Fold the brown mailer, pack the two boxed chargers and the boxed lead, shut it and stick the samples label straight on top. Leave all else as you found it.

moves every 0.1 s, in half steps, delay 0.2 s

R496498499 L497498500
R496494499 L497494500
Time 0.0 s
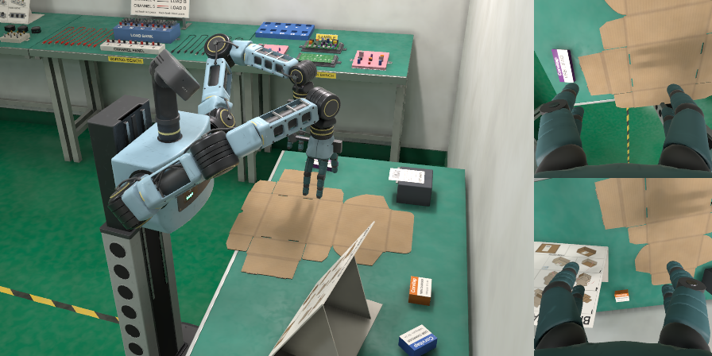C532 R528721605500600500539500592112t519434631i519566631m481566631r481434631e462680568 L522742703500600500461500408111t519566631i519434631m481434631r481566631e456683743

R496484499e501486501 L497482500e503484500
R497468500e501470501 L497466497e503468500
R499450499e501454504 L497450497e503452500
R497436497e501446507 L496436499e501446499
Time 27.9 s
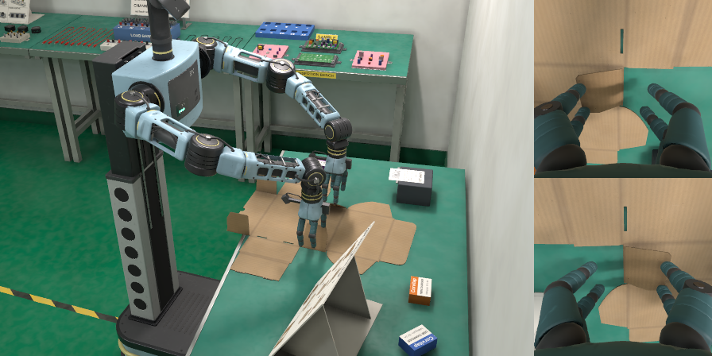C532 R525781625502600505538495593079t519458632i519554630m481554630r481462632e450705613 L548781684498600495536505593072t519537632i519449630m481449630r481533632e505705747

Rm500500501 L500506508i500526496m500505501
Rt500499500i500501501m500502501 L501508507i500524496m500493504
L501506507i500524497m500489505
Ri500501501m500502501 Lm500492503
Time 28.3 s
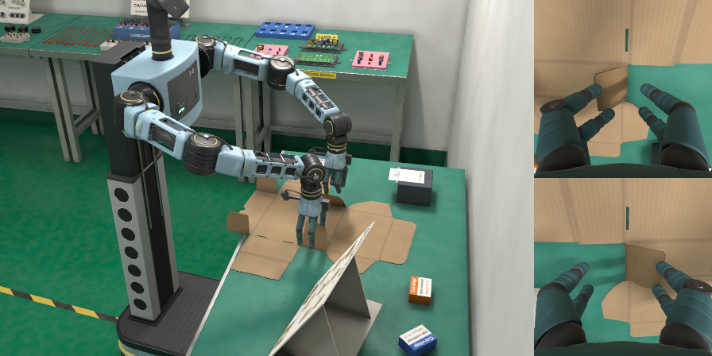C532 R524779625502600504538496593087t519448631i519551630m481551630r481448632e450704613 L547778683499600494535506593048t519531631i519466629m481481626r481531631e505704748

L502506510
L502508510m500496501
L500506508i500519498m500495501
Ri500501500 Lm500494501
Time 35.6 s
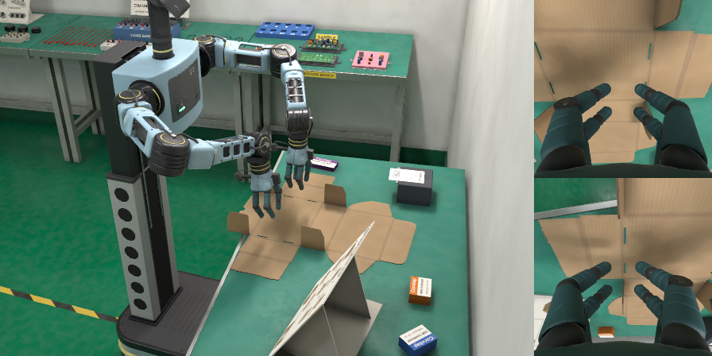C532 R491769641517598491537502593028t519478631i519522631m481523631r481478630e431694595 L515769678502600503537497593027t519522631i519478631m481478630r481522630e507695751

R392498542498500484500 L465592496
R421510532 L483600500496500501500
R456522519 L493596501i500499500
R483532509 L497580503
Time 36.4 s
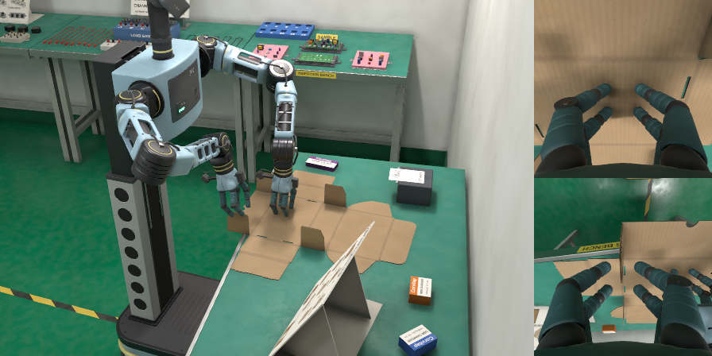C532 R470774649527596489537500593029t519477631i519523631m481523631r481477631e422697591 L505793676500600501537499593029t519523631i519477631m481478631r481523631e504707746

R501516499t500501500i500499500m500499500r500501500
Rt500504498i500494498m500493498r500507498 Lm500499501
Rt500501500i500499500m500498500r500502500 Li500499501
Rt500504499i500494498m500494498r500506498
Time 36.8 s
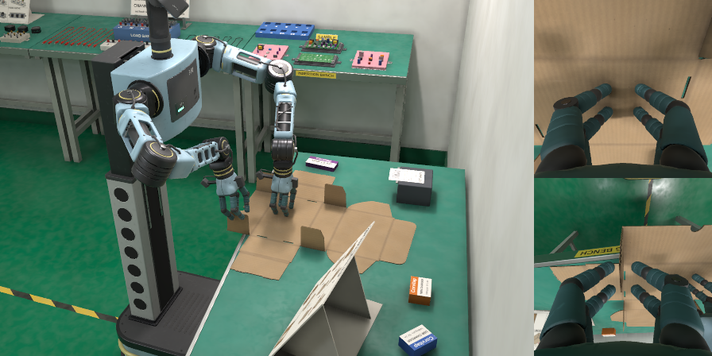C532 R470778649527596489537500593021t519482631i519519631m481519631r481481631e423699591 L505793676500600501537499593029t519523631i519477631m481478631r481523631e504708746

Rt500502501i500499501m500498501r500502501 Lm500498501
Rt500503501i500498501m500498501r500503501
Rt500503501i500499502m500499502
Rt500504501i500497501m500497501r500503501
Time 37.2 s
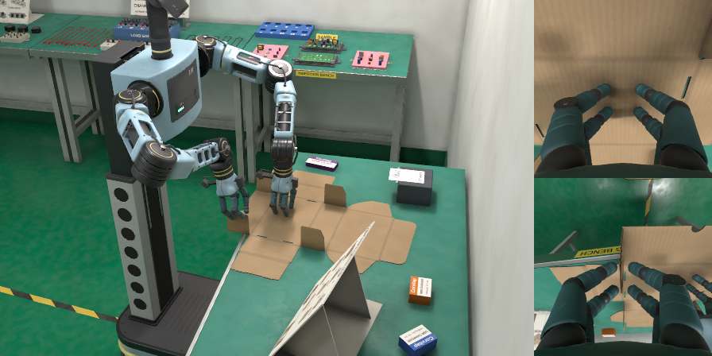C532 R470778649527596489537500593013t519485630i519515630m481514630r481486630e422699591 L505793676500600500537499593029t519523631i519477631m481478631r481523631e504708746

Rt500505500i500496500m500496500r500504500
Rt500505500i500495500m500495500r500505500
Rt500506500i500495500m500495500r500505500 Lm500497501
Rt500505500i500495500m500495500r500505500 Li500498501
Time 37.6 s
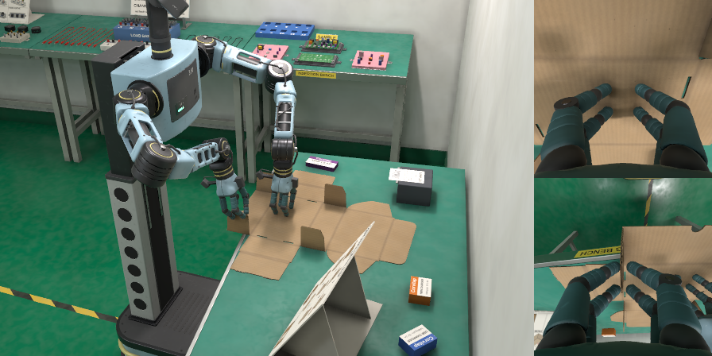C532 R470778649527596489537500593007t519489631i519512631m481512631r481489631e422699591 L505793676500600500537499593029t519523631i519477631m481478631r481523631e504708746

Rt500501500i500495500m500499500r500504500
Rt500503498i500496498m500495498r500504498 Lm500497502r500500501
Rt500507496i500491495m500490495r500508495
Rt500510495i500487493m500486493r500513493
hold
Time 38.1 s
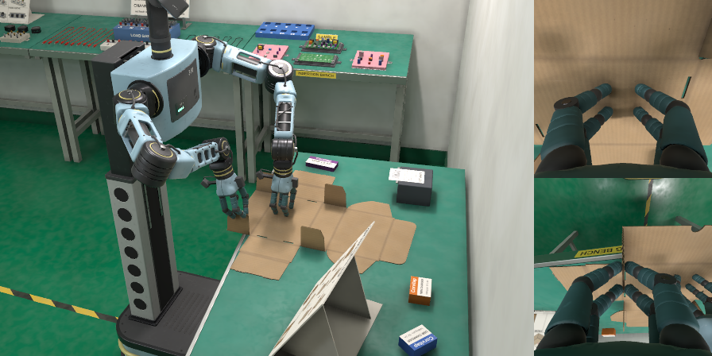C532 R470778649527596489537500593000t519493632i519509632m481509632r481493632e422699591 L505793676500600500537500593029t519523631i519477631m481478631r481523631e504708746

Li500498501m500496501
hold
hold
Li500497501
R504500501 Lm500496501
Lm500495501
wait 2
R507496499 Lt500501500
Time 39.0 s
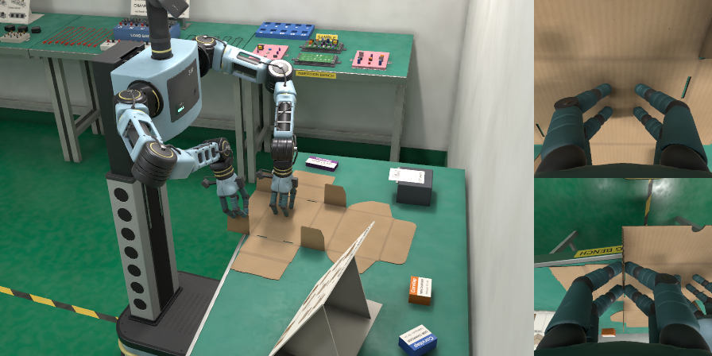C532 R470778649527596489537500593000t519494631i519508631m481508631r481494631e423699591 L505793676501600500537500593029t519523631i519477631m481477631r481523631e504708746

R511494497
R520488494
R525484491499500499500 Lr500501500
R534482488
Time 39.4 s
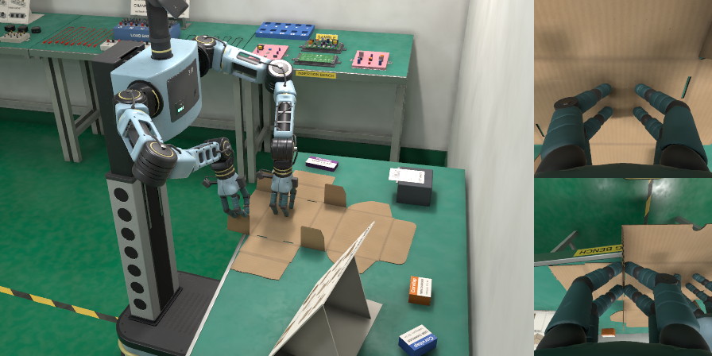C532 R471778649527596489537500593000t519494631i519508631m481508631r481494631e423699591 L505793676501600500537500593029t519523631i519477631m481477631r481523631e504708746

R539484485m500490495r500508496
R546486481m500490495r500509495 Li500497502
R554490480 Lm500494502
R558496478
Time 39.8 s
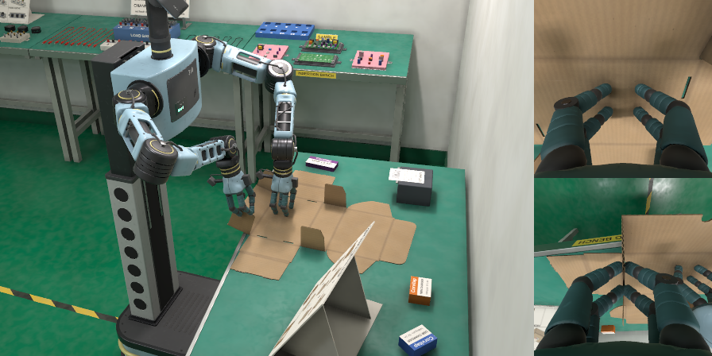C532 R475775647527596489537500593000t519494631i519508631m481506630r481496629e424697592 L505793676500600500537500593029t519523631i519477631m481478631r481523631e504708746

R559502477 Li500496502
R559510477
R556516477e521498510 Lm500494501
R553522477 Lt500501501
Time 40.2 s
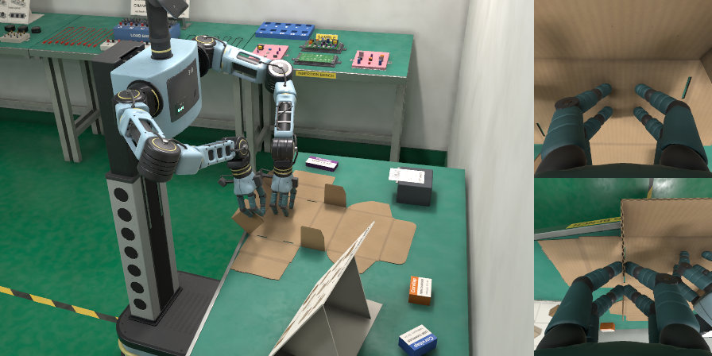C532 R485774644527596489537500593000t519494631i519508631m481506630r481495630e426696592 L505793676500600500537500593029t519523631i519477631m481477631r481523631e504708747

R549526481 Lr500501501
R544530484 Li500496501m500494501
R538530487
R530528487 Lr500501501
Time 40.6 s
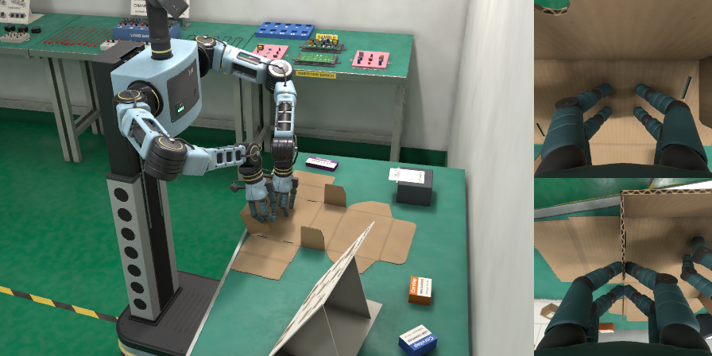C532 R493778640527596489537500593000t519494631i519508631m481506630r481495630e429697594 L505793676500600500537500593029t519523631i519477631m481476631r481523631e504708747

R523524491t500506498i500491496m500492497r500508497 Li500496501
R514516494t500502499i500497499m500497499r500503499
Rt500499500i500501500m500501500r500499500
Rt500497500i500503500m500503500r500497500 Lm500496501
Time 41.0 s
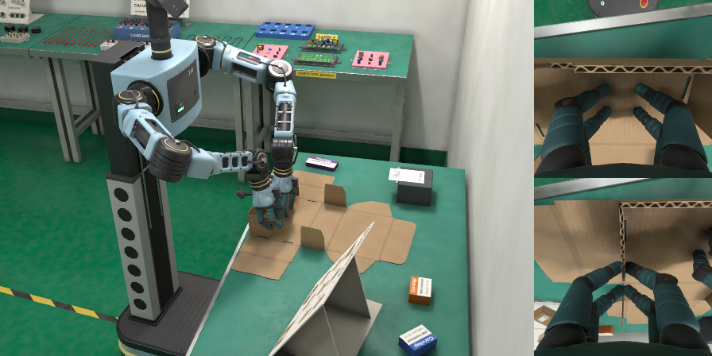C532 R497782638527596489537500593000t519494631i519508631m481507630r481495630e432699596 L505793676500600500537500593029t519523631i519477631m481476631r481523631e504708746

Rt500495500i500505500m500505500r500495500
Rt500494500r500494500
Ri500503500
Rm500502500r500496501
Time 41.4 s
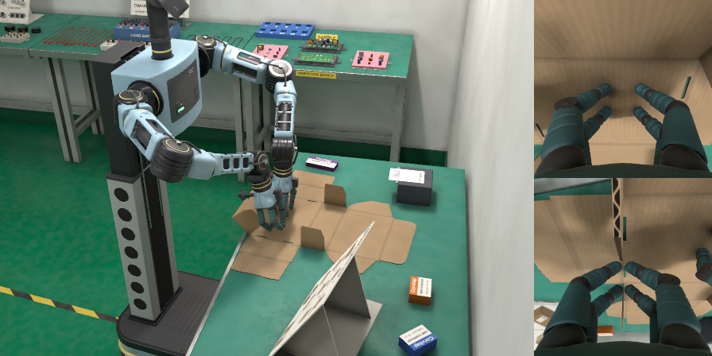C532 R498783638527596489537500593004t519491631i519511631m481510631r481492630e433699596 L505793676500600500537500593029t519523631i519477631m481476631r481523631e504708746

hold
Rm500501500
Lm500497501
Rr500499500 Li500495501r500502500
Lt500502500
hold
Lr500502501
R514482494501500501500t499490500i500509500m500510500r500491500 Lt500502501
R537450485501500504500
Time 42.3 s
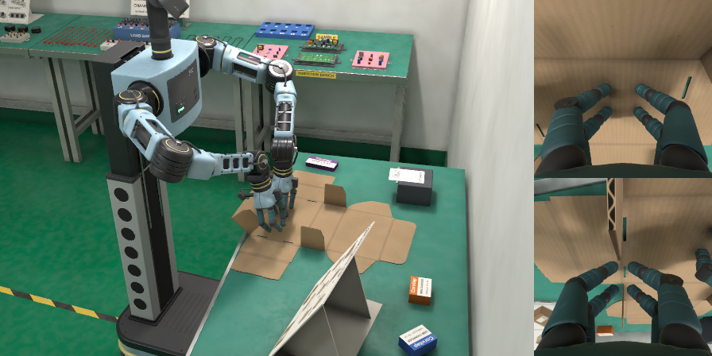C532 R498783638527596489537500593011t519487631i519514631m481513631r481486631e433699596 L505793676500600500537500593029t519523631i519477631m481477631r481523631e504708746

R566430475503500508500i500508500r500492500
R593430465504500510500t500497500 Lm500497501
R611448458504500510500
R623468455504500510500e568494553
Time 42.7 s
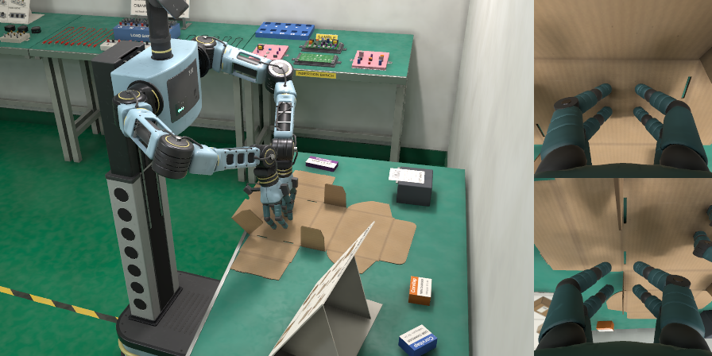C532 R503777636525596490537500593028t518477631i519521631m481522631r481479631e434697597 L505793676500600500537500593029t519523631i519477631m481477631r481523631e504708746

R627482453503500508500
R631490452503500508500 Li500494502
R606502461503500506500
R566518475
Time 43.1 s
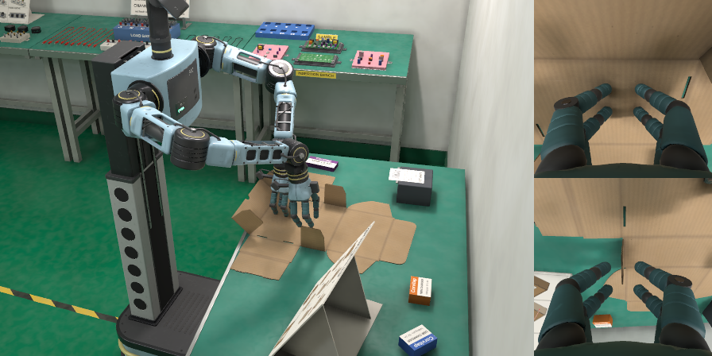C532 R522770629519598492537500593030t518477631i519523631m481523631r481477631e444695604 L505793676501600500537500593029t519523631i519477631m481477631r481523631e504708746

R528534488
R510546496
R501550499t500502499i500497499m500497499r500503499 Lm500498501
R500548500t500505499i500492498m500492498r500509498
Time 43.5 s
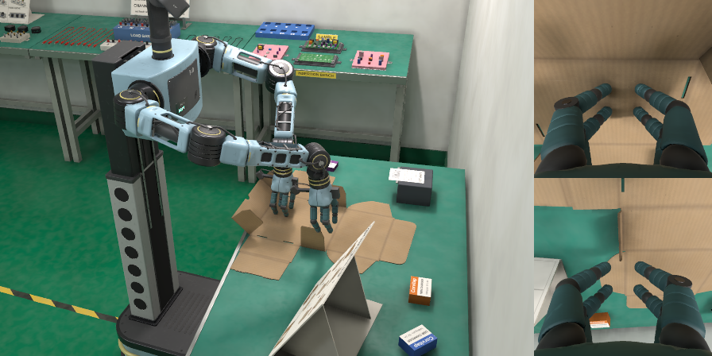C532 R535773624516599494537500593030t518477631i519523631m481523631r481477631e453699615 L505793676500600500537500593029t519523631i519477631m481476631r481523631e504708746

R500540500t500504500i500496500m500496500r500505500
R499530499t500503501i500497501m500497501
R500520500t500500501i500500501m500500501
Rt500504499i500494498m500494498r500506498
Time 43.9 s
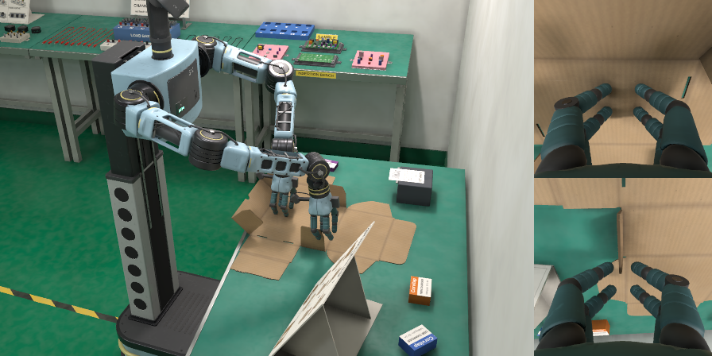C532 R535780624516599494537500593021t518481630i519518630m481518630r481483630e454704617 L505793676500600500537500593029t519523631i519477631m481476631r481523631e504708746

Rt500502500i500498500m500498500r500502500 Li500493502
Rt500505498i500494498m500494498r500506498
Rt500504500i500498501m500498501r500502501 Lm500499501
Rt500503501i500497501m500498501r500503501 Lt499502501
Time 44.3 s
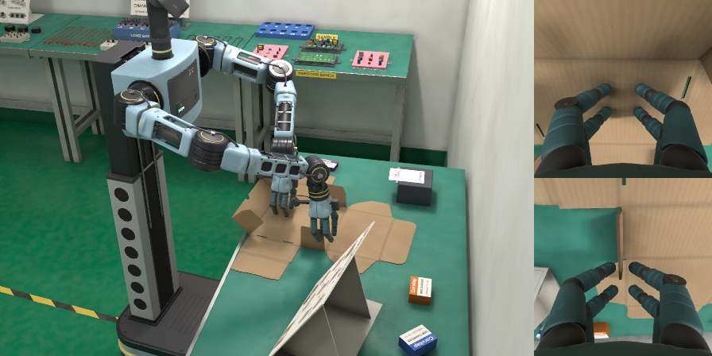C532 R535782624516598493537500593016t518483631i519515630m481515630r481485630e454705618 L505793676500600500537500593029t519523631i519477631m481476631r481523631e504708746

Rt500502501m500499501
Rt500503501i500497501m500497501r500503501
Rt500505500i500496500m500496500r500504500
Rt500505500i500495500m500496500r500505500
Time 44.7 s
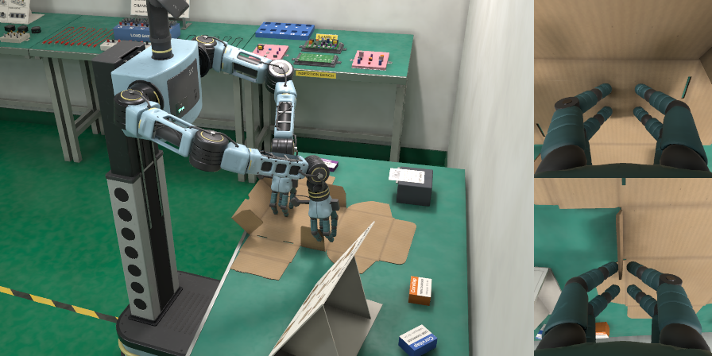C532 R535782624516598493537500593009t518487631i519512631m481513631r481488631e454705618 L505793676500600500537500593029t518523631i519477631m481477631r481523631e504708746

Rt500505500i500495500m500495500r500505500 Lt500502501
Rt500505500i500495500r500505500
Rt500500499i500500499m500496500 Li500492501
Rt500503499i500496498m500498499r500503499
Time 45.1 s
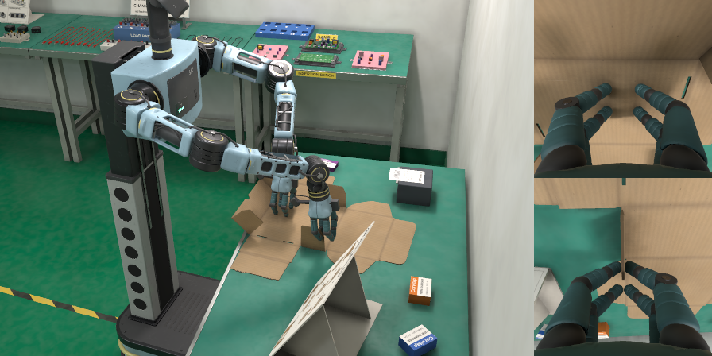C532 R535782624516598493537500593000t518492632i519508632m481508631r481493631e454705618 L505793676500600500537500593029t518523631i519477631m481477631r481523631e504708746

Rt500506497i500491496m500493497r500507496
Rt500509496i500486494m500489494r500512493
Rt500509496i500486494m500488494
Rr500512494 Li500495501
Li500496501
R496496501499500499500
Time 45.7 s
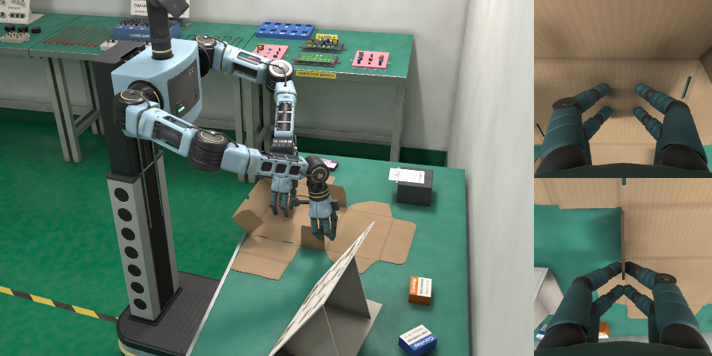C532 R535782624516598493537500593000t518493631i519507631m481507630r481495630e454705618 L505793676500600500537500593032t519523631i519475631m481477631r481523631e504708746

R492490503
R486484506497500494500 Li500497501
R477478509497500492500e480474463 Lt500502500
R470474513496500490500
R463474515497500489500 Li500498501m500499500
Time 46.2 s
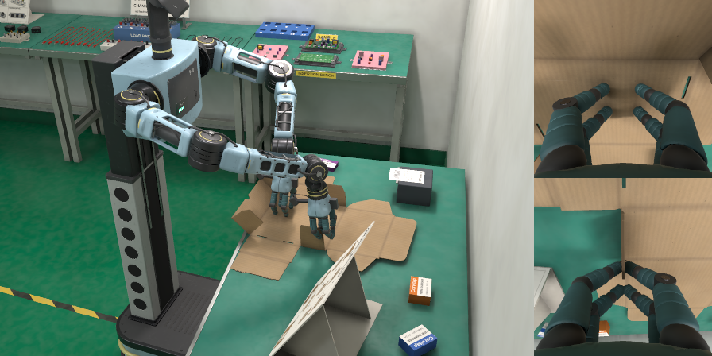C532 R534781624518598492537500593000t518493631i519507631m481507630r481495630e453704616 L505793676500600500537500593032t519523631i519475631m481477631r481523631e504708746

R456474516496500487500
R452476520496500487500 Li500498501
R448480522496500487500 Lt500501501
R448486522497500489500
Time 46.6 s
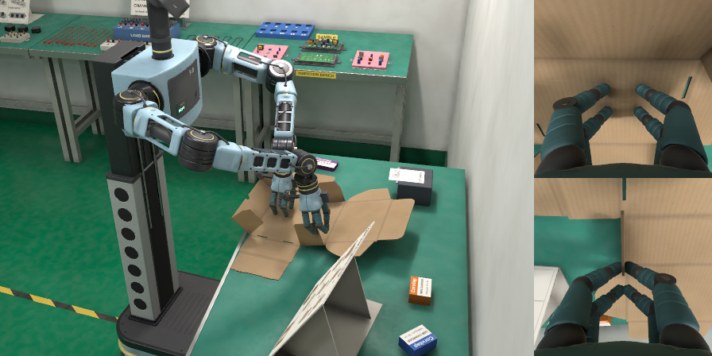C532 R530777626525596490537500593000t518493631i519508631m481507630r481495630e447699608 L505793676500600500537500593032t519524631i519475631m481477631r481524631e504707746

R449492520497500489500 Li500499501r500501501
R451496522494498489500 Lm500499501
R451502522494500489500 L500516506500500500500
R451506522494500489500e476494482 Li500500501r500500501
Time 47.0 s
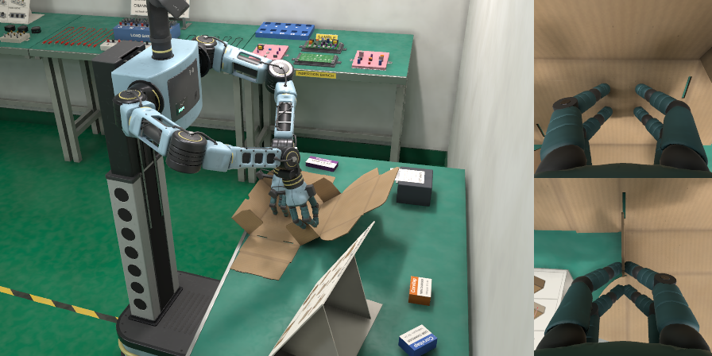C532 R522774629533594487537500593000t518493631i519508631m481507630r481495630e441696602 L505793676500600500537500593032t519524631i519475631m481477631r481524631e504708746

R452512520496500487500 Lt500500501
R454516519496500487500
R458520517496500490500 Lt500501500
R462522516497500492500 Lt500501500i500501500
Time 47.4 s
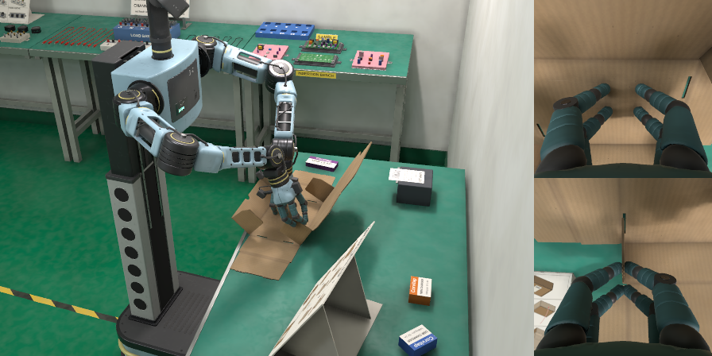C532 R514774632540590484537500593000t518493631i519508631m481507630r481495630e436695598 L505793676500600500537500593032t519524631i519475631m481477631r481524631e504707746

R470520513496500493500i500486493 Lm500499500r500501500
R476518510497500494500 Li500502500
R485522507
R492526506
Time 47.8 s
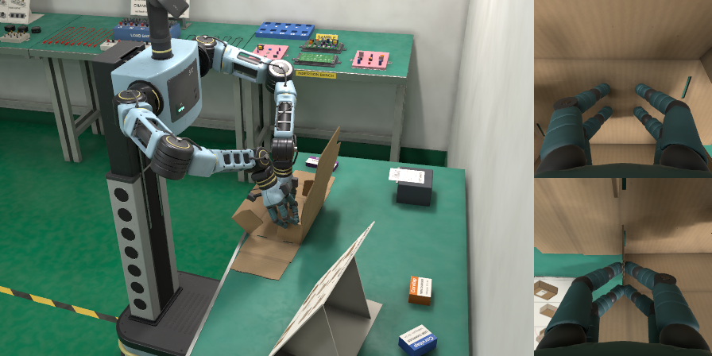C532 R509776634545588482537500593000t518493631i519508631m481507630r481495630e433697596 L505793676500600500537500593032t519523631i519475631m481477631r481523631e504708747

R496530504 Lr500499500
R499532501 Lt500499500i500503500r500499500
R501532499 Lt500499500
hold
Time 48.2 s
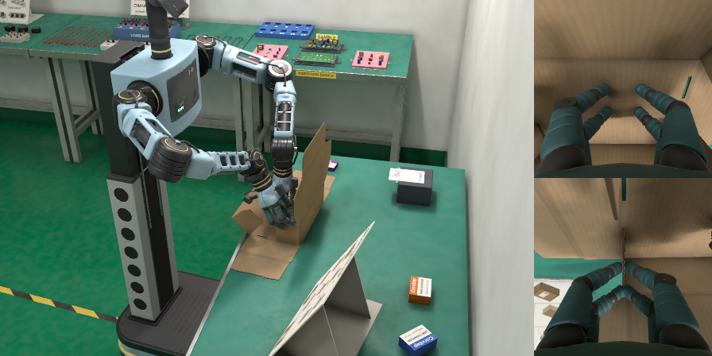C532 R506778635548586481537500593000t518494631i519508631m481506630r481497629e432699596 L505793676500600500537500593032t518524631i519475631m481477631r481524631e504708746

L500516503i500504500
hold
hold
L499470510497500489500i500505500
R504528499 L497424517491502477500e522438538
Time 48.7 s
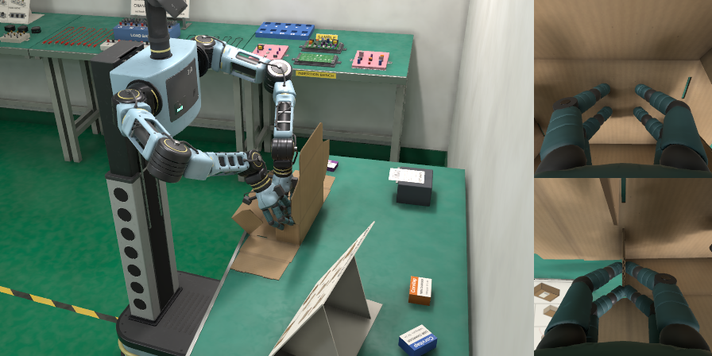C532 R506779635549585481537499593000t518494631i519508631m481506630r481497628e432699596 L505793676500600500537500593031t518523631i519475631m481477631r481523631e504708746

L500378523485500466500i500502500e526410553
L498364534485500463500i500499500m500501500e522402561
L496374558487500462500t500501500i500497500
L494396586487500462500
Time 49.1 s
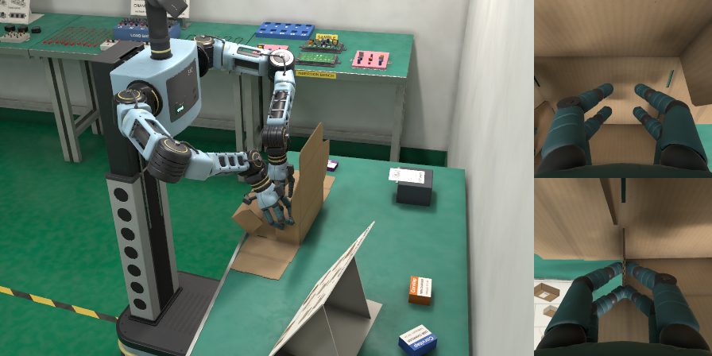C532 R506779635549585481537499593000t518494631i519508631m481507630r481497627e432699596 L505781679513599494537500593027t518523631i519479631m481476631r481523631e506701751

L494428615487500462500r500501500
L494460626487500465500
L495492596491500475500
L496514555
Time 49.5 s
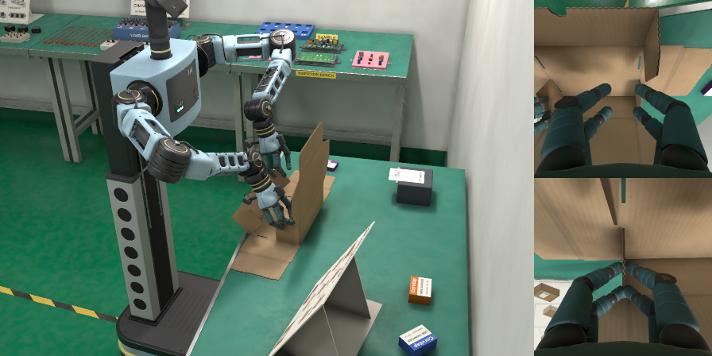C532 R506779635549585481537499593000t518494631i519508631m481507630r481497627e432699596 L504765690532594487537500593030t518523631i519477631m481477631r481523631e508688766

L500530520
L501536504t500499500i500501500m500501500r500499500
L503536500500500500500t500496499i500506498m500506498r500494498
L503532500t500495500i500505500m500505500r500495500e501510490
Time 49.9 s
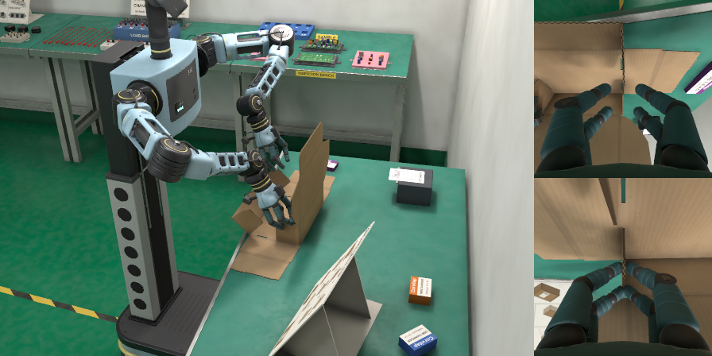C532 R506779635549585481537500593000t518494631i519508631m481507630r481497627e432699596 L503765702542589483537500593030t518524631i519477631m481477631r481523631e507688777

L503524500t500495500i500505500e501506493
L504516499t500499500i500501500m500501500r500500501
Lt500496499i500506498m500507498r500494498
L504506499t500498499i500502499m500503499r500497499
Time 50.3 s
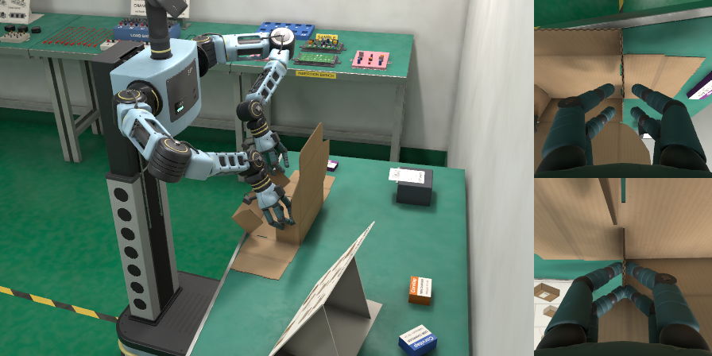C532 R506779635549585481537500593000t518494631i519508631m481507630r481497627e432699596 L503771703542589483537500593021t518519631i519481631m481481631r481519631e508690775

Lt500495499i500507498m500507498r500493498
Lt500497501i500502501m500502501r500498501
Lr500498501
Lt500497501i500501502m500502502r500499502
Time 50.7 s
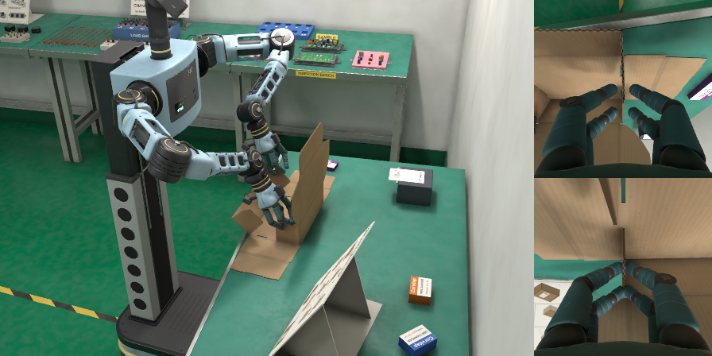C532 R506779635549585481537500593000t518494631i519508631m481507630r481497627e432699596 L503772703542589483537500593014t518516630i519485630m481486630r481515630e508691775

Lt500496500i500503501m500503501r500497501
Lt500495500i500504500m500504500r500496500
Lt500495500i500505500m500505500r500495500
Lt500495500i500505500m500505500r500495500
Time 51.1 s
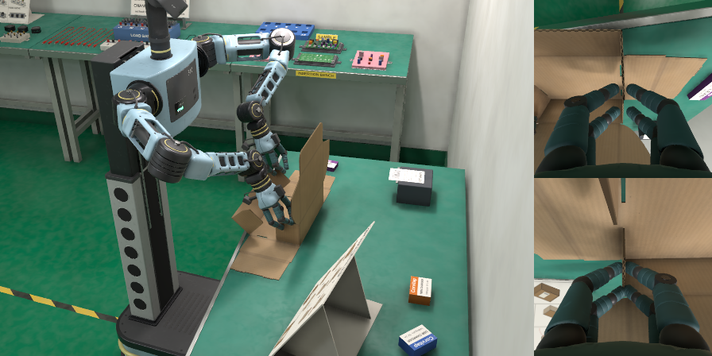C532 R506779635549585481537500593000t518494631i519508631m481507630r481498627e432699596 L503772703542589483537500593006t518511631i519488631m481489631r481512631e508691775

Lt500495500i500505500m500505500r500495500
Lt500499500i500501500m500502500r500497500
Lt500497498i500506497m500505498r500495498
Lt500494496i500511494m500509495r500491495
Lt500491495i500514493m500512493r500488493
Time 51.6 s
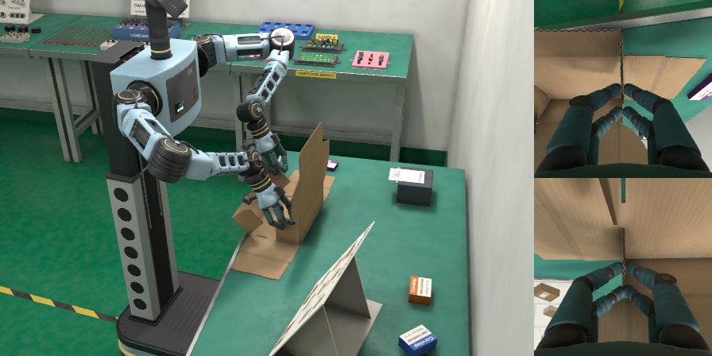C532 R506779635549585481537500593000t518494631i519508631m481507630r481498627e432699596 L503771703542589483537500593000t518507632i519491632m481493632r481508632e508691775

Lr500489494
Lm500512494
Lr500489495
Lt500492497
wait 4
L506502497
L510504496
L510504496
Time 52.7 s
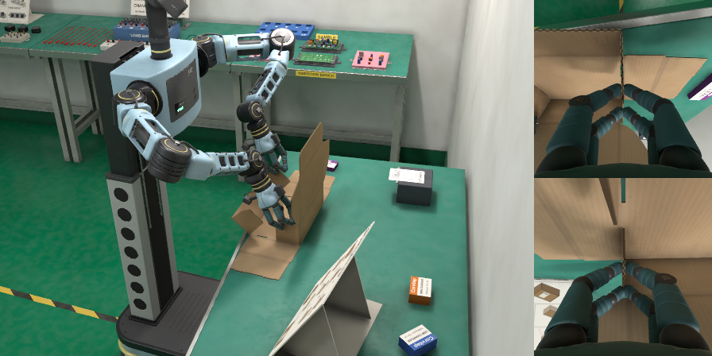C532 R506779635548585481537500593000t518494631i519508631m481507630r481498627e432699596 L503772703542589483537500593000t518507631i519492631m481495630r481506630e508691775

hold
hold
hold
L510508496
L518510493
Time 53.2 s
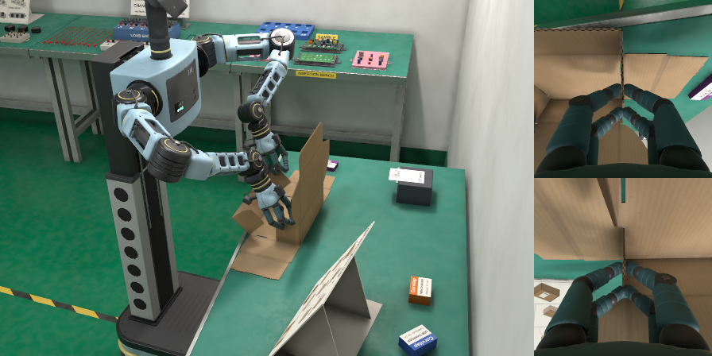C532 R506779635549585481537500593000t518494631i519508631m481507630r481498627e432699596 L504772702542589483537500593000t518506631i519492631m481495630r481506630e508691775

L532514487
L545516483
L552520481
L551520480
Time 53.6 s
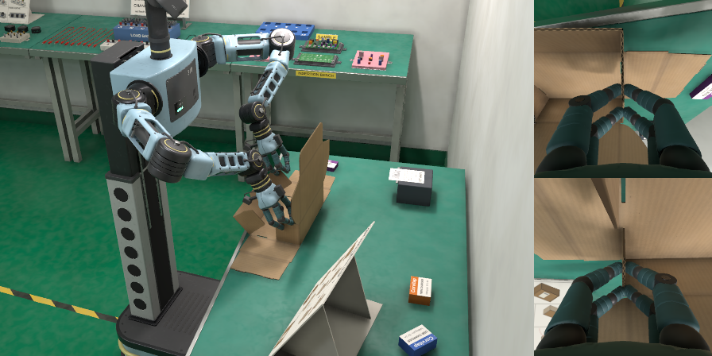C532 R506779635549585481537499593000t518494631i519508631m481507630r481498627e432699596 L505772702542589483537500593000t518506631i519493631m481495630r481506630e508691775

L549524481
L546526481
L544526484
L537524485
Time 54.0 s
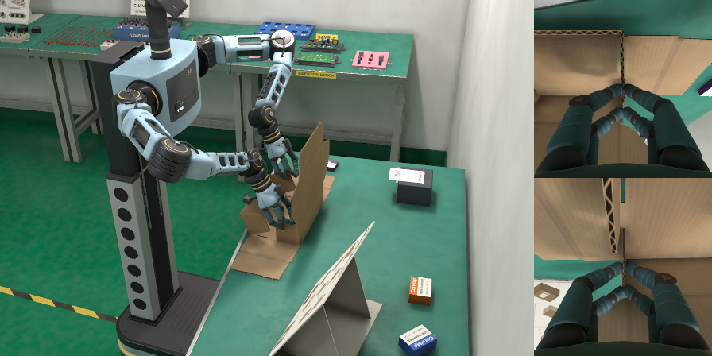C532 R506779635549585481537499593000t518494631i519508631m481507630r481498627e432699596 L513775698542589483537500593000t518506631i519493630m481495630r481506630e508692773

L531522488
L525520491
L518520493
L511522494
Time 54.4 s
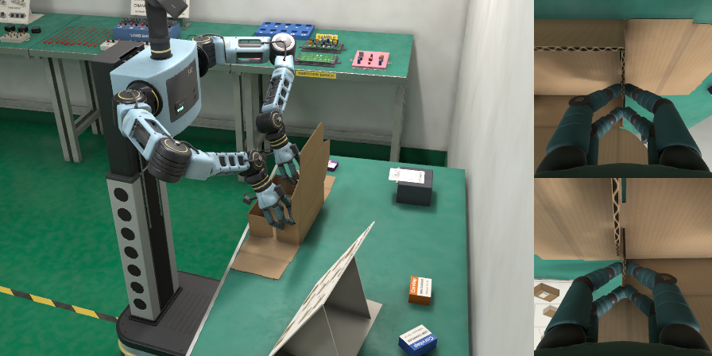C532 R506779635549585481537499593000t518494631i519508631m481507630r481498627e432699596 L518778696542589483537500593000t519507631i519493630m481495630r481506630e508694771

L508522497e500508492
L508524497e500508492
L508524497e500508492
Le500508492
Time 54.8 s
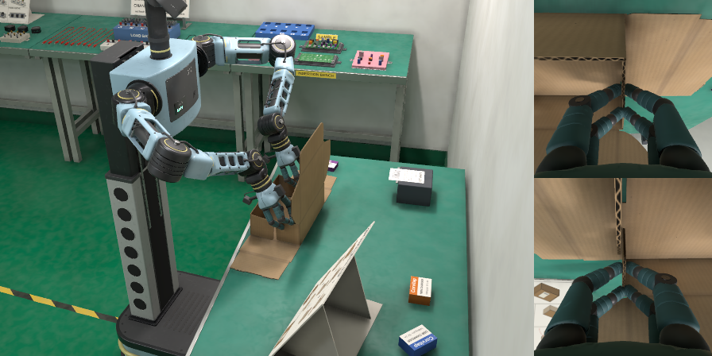C532 R506779635549585481538500593000t518494631i519508631m481507630r481498627e432699596 L520780696543589483537500593000t519507631i519493630m481496630r481505630e508695771

hold
hold
hold
R503520500
